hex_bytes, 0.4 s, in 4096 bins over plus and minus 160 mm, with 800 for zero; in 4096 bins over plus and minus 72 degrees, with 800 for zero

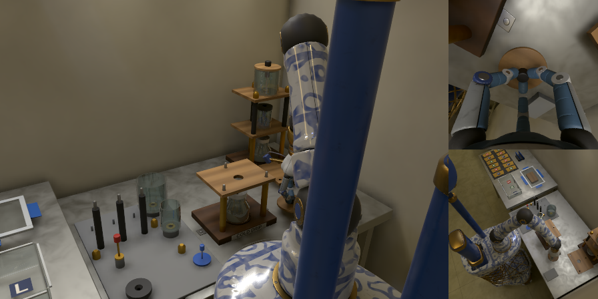R 227 629 978, 0 100 0, 79 0 61, 16, tips 0 -17 144, 14 8 144, -13 7 144. Base. Camera 676, 1 43 90, 100 -3 0

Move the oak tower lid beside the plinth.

7FC817873800800800FE8800800800800800800800800800800800800
